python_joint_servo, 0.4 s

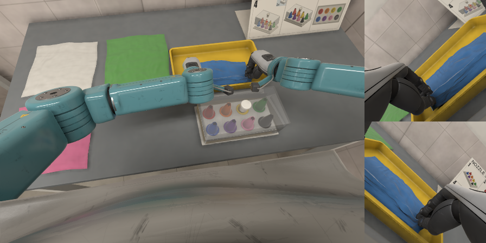R joints 54 68 -81 117 11 -50 80, 484 -304 49, 20 0 -98, 98 -1 20, 0, tips 13 42 123, 22 48 125, 3 53 124. L joints 61 -3 -89 83 6 -86 88, 487 -97 50, 20 0 -98, -98 1 -20, 0, tips 19 -38 123, 22 -51 126, 7 -45 123. Torso joints 335. Base. Head -9 66. Camera 118 -9 547, 40 -6 -91, -15 -99 0
right.servo_j([0.939, 1.179, -1.405, 2.037, 0.184, -0.877, 1.398])
right.gripper.move(0.000)
right.move_thumb(0.013, 0.042, 0.123)
right.move_index(0.022, 0.048, 0.125)
right.move_middle(0.003, 0.053, 0.124)
left.servo_j([1.060, -0.056, -1.546, 1.446, 0.103, -1.499, 1.533])
left.gripper.move(0.000)
left.move_thumb(0.019, -0.038, 0.123)
left.move_index(0.022, -0.051, 0.126)
left.move_middle(0.007, -0.045, 0.123)
torso.move(0.335)
base.move(0.000, 0.000, 0.000)
head.move(-0.150, 1.149)

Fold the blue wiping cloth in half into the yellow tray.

right.servo_j([0.938, 1.179, -1.405, 2.038, 0.183, -0.878, 1.399])
right.gripper.move(0.023)
right.move_thumb(0.015, 0.027, 0.125)
right.move_index(0.021, 0.068, 0.126)
right.move_middle(0.005, 0.067, 0.125)
left.gripper.move(0.020)
left.move_thumb(0.015, -0.027, 0.124)
left.move_index(0.022, -0.067, 0.125)
left.move_middle(0.004, -0.064, 0.125)
head.move(-0.151, 1.149)
